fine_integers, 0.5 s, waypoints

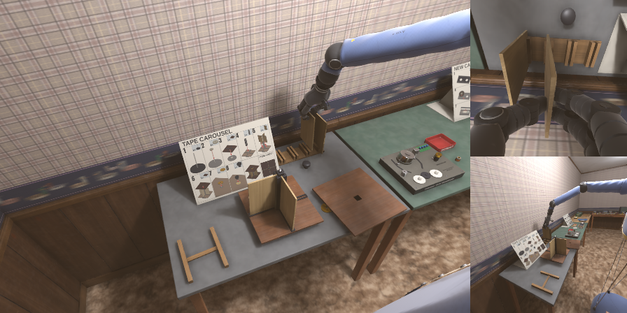R 1049 -98 248, 37 7 -93, -17 99 0, 0, tips 0 -11 176, 15 11 177, -15 11 178. Base. Camera 30 354 1017, 73 -6 -68, -16 -98 -8
104862,-9781,24838,-2355,27476,527,0,0,-1110,17550,1517,1063,17745,-1517,1094,17754,0,0,0

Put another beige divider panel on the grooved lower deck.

95985,-7666,31059,-8378,26568,1822,0,0,1648,15984,1517,-1128,16659,-1517,-1195,16661,-3,7,2
